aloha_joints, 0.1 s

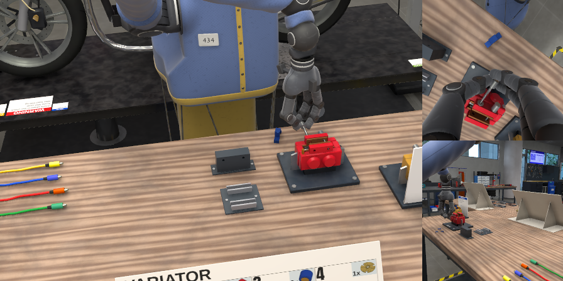R joints 127 9 -106 113 -66 30 78, 584 132 100, -1 0 -100, -45 89 0, 0, tips 0 -11 176, 15 3 175, -15 17 178. Torso joints 648. Camera 1875 -270 1034, -80 9 -59, 16 99 -6
[2.217, 0.152, -1.848, 1.970, -1.156, 0.524, 1.369, 0.00, 0.000, -0.011, 0.176, 0.015, 0.003, 0.175, -0.015, 0.017, 0.178, 0.648]

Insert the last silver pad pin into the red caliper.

[2.215, 0.151, -1.858, 1.946, -1.159, 0.529, 1.335, 0.00, 0.000, -0.003, 0.172, 0.015, 0.002, 0.174, -0.015, 0.005, 0.174, 0.648]
